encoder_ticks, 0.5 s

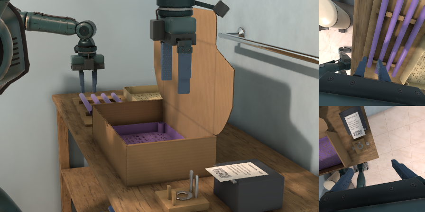R joints -26 127 29 95 123 -86 21, 436 -377 297, 0 0 -100, 0 -100 0, 110. L joints 81 90 -89 109 87 -82 -69, 358 463 95, 1 0 -100, 100 5 1, 29. Torso joints 290. Base. Camera 185 -1273 493, 23 94 -26, 97 -24 0
1757,3496,2383,3124,3447,1067,2288,110,2971,3076,1036,3285,3043,1113,1265,29,290,0,0,2048

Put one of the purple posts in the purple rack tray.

1757,3496,2383,3124,3447,1067,2288,110,2891,3067,989,3123,3052,1244,1114,29,290,0,0,2048
